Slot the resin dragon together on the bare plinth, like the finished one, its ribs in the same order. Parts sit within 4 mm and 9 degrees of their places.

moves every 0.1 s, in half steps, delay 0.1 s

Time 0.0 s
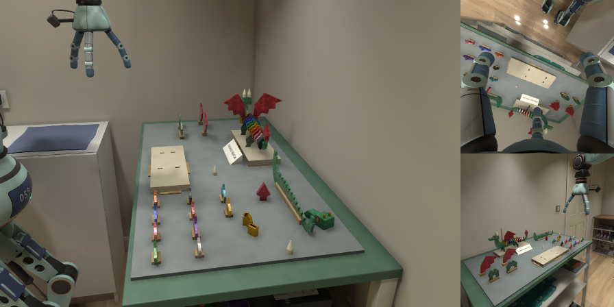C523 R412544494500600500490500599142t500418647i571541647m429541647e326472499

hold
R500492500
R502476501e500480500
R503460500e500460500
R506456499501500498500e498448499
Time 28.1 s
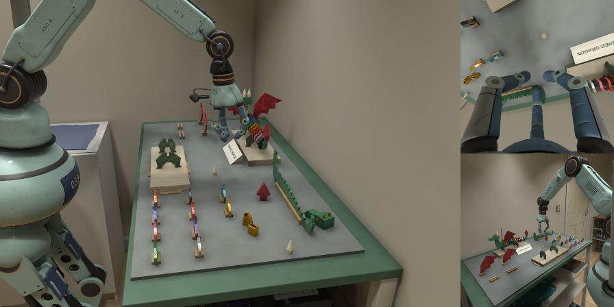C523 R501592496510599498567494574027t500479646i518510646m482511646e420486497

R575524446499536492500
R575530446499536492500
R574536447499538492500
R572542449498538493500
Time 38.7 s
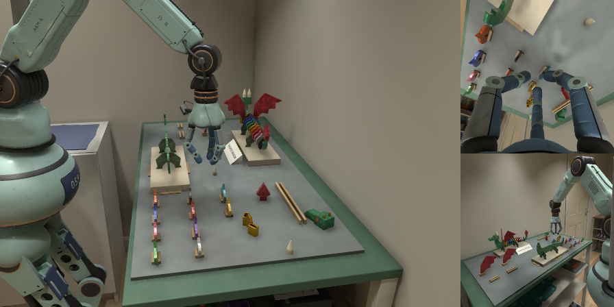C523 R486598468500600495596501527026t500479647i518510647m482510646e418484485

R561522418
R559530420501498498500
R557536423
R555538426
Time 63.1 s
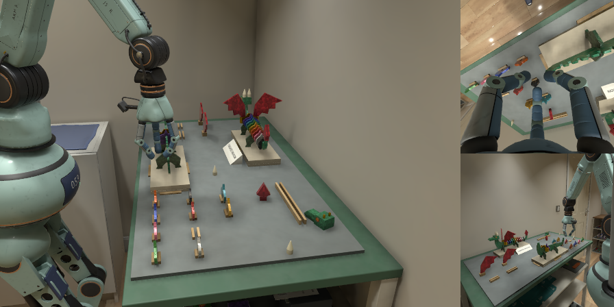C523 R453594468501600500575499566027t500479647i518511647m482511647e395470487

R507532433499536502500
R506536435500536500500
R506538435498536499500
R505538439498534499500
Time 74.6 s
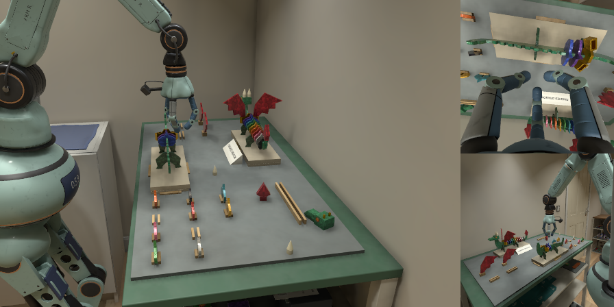C523 R463589507501600500525500597026t500479647i518511647m482510646e396470500

R545498446499536502500
R544500448499536502500
R542504449498536499500
R541506448498536499500
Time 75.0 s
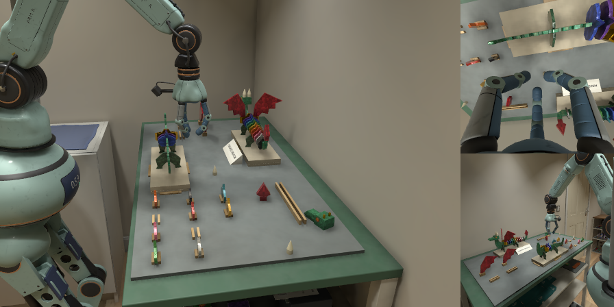C523 R473589496500600500551500586026t500479647i518511647m482510646e403473496

R541510448500536500500
R540516452500536500500
R539522454498538499500
R536526455498538499500
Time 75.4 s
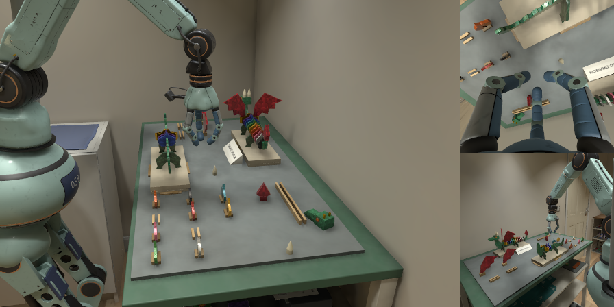C523 R481592485500600500573500569026t500479647i518511647m482510646e410478492

R534532458500536500500
R534540458501536498500
R532544459500536497500
R531544461498536499500
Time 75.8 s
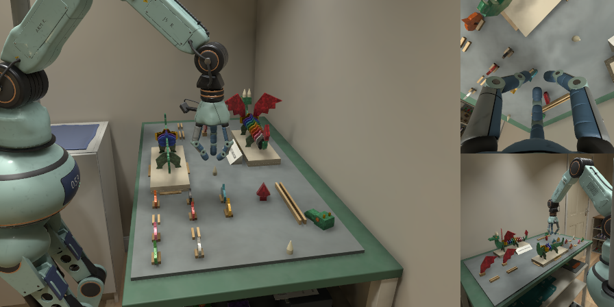C523 R489599475500600500589500546026t500479647i518511647m482510646e418485488

R529542464500534500500
R527540467500530500500
R521530475500522500500
R513518485500514497500
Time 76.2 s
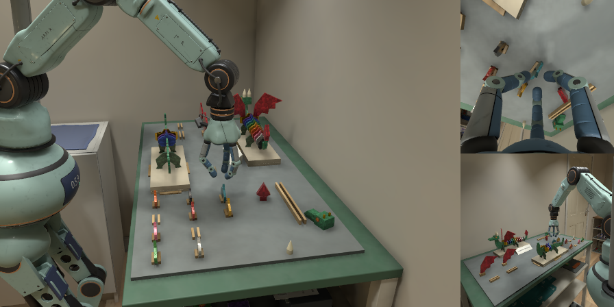C523 R495608468499600500597501523026t500479647i518511647m482510646e426493483

R506508492500508497500
hold
hold
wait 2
R500512503
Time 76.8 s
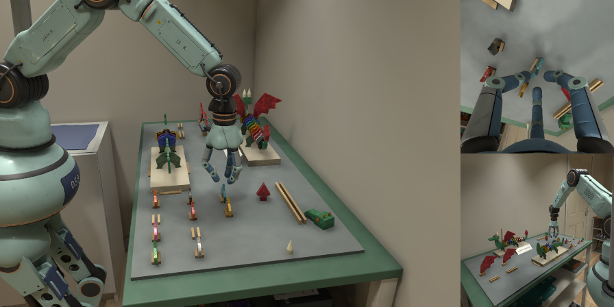C523 R496610466500600500598500518026t500479647i518511647m482510646e428496482

R500524503502502501500
R500532500
R500534500
R500532500
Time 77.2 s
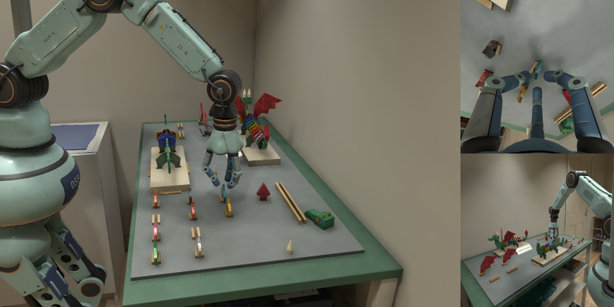C523 R496614466500600501598500517026t500479647i518511647m482510646e430498481

R500524500
R500512500
hold
hold
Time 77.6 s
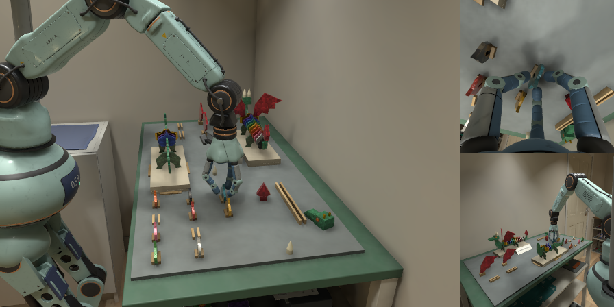C523 R496619467500600501598500518026t500479647i518511647m482510646e432501481

Rt500505500i496497500m504498500
hold
Rt500506500i496497500m504498500
Rt500506500i495497500m504497500
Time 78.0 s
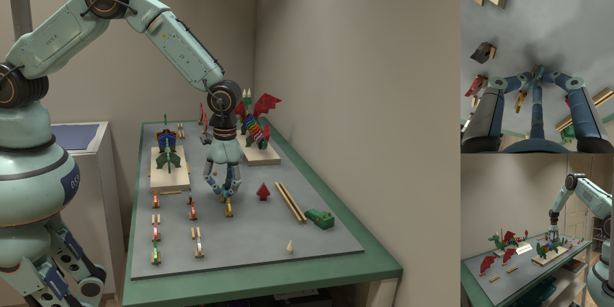C523 R496619467500600501598500518019t500483647i515509647m485509647e432501481

Rt500505500m504497500
Rt500506500i495498500m504497500
Rt500501500i499500500m505497500
Rt500500499
